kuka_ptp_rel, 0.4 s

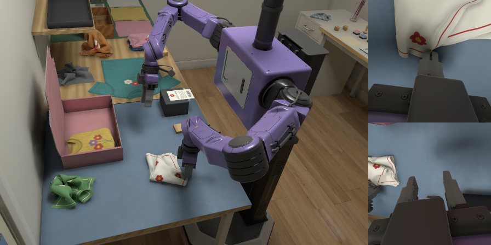R joints 109 70 65 133 -74 -70 82, 412 -171 138, 19 29 -94, 4 -96 -29, 46. L joints 99 40 53 132 -86 -79 92, 323 133 13, 4 7 -100, -43 -90 -8, 2. Torso joints 728. Base. Camera 631 825 896, -28 -71 -64, -95 31 7

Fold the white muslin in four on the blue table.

R: PTP_REL {A1 -0.19, A2 0.11, A3 -0.12, A4 0.10, A5 -0.39, A6 0.21, A7 -0.03}
L: PTP_REL {A1 0.86, A2 -0.61, A3 0.58, A4 0.16, A5 1.99, A6 -1.32, A7 1.06}
L: GRIP(4.4)
SET_torso({t1 1.7})
